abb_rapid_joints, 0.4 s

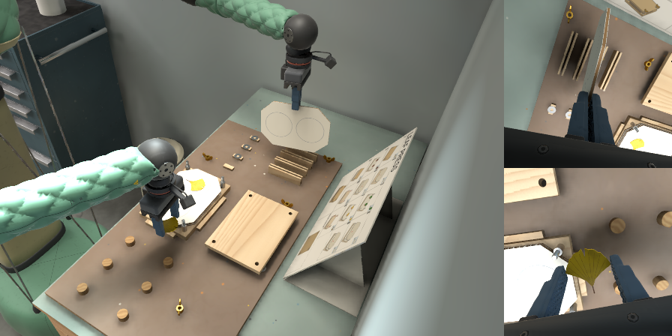R joints 56 26 -83 96 58 -84 64, 704 8 104, 1 0 -100, 10 -99 0, 54. L joints 40 51 -40 90 63 -89 34, 820 464 231, 9 -7 -99, 16 -98 9, 3. Torso joints 934. Base. Camera 1178 -439 888, -35 64 -69, 86 51 3
T_ROB_R: MoveAbsJ [55.8,25.9,-83.0,95.7,57.9,-84.4,63.6], vmax, fine, tool0;
T_ROB_R: g_MoveTo 54.4;
T_ROB_L: MoveAbsJ [40.0,51.4,-40.0,90.3,62.6,-89.3,33.8], vmax, fine, tool0;
T_ROB_L: g_MoveTo 2.9;
Set_torso [933.5];
Set_base [0.0,0.0,0.0];

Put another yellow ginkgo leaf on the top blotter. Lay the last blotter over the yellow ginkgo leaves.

T_ROB_R: MoveAbsJ [53.4,19.6,-83.8,95.5,54.8,-86.6,74.1], vmax, fine, tool0;
T_ROB_R: g_MoveTo 50.5;
T_ROB_L: MoveAbsJ [31.7,52.0,-34.7,102.6,59.5,-81.3,56.2], vmax, fine, tool0;
T_ROB_L: g_MoveTo 0.0;
